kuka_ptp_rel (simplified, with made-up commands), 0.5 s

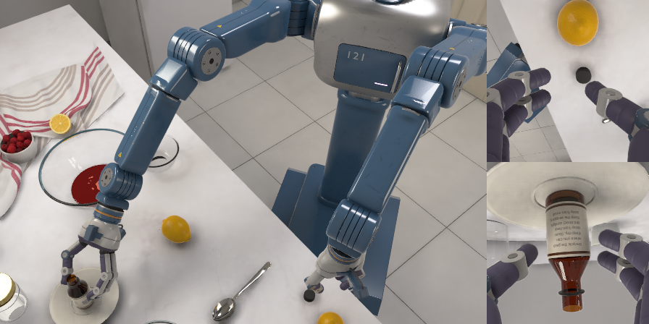R joints 106 23 53 -74 11 -29, 832 -451 967, 82 -8 -57, 11 99 2, 58, tips 0 -38 146, 12 37 146, -12 37 147. L joints 118 -18 50 11 -67 141, 665 46 1000, -4 -3 -100, 63 -77 0, 33, tips 0 25 145, 12 -24 147, -12 -24 147. Torso joints 771. Camera 1126 28 1887, -61 -23 -76, -34 94 0

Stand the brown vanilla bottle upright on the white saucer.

R: PTP_REL {A1 14.74, A2 2.61, A3 12.01, A4 -8.12, A5 -4.21, A6 2.95}
R: GRIP(58.2)
L: PTP_REL {A1 -0.05, A2 -0.01, A3 -0.09, A4 -0.02, A5 -0.05, A6 0.03}
L: GRIP(32.3)
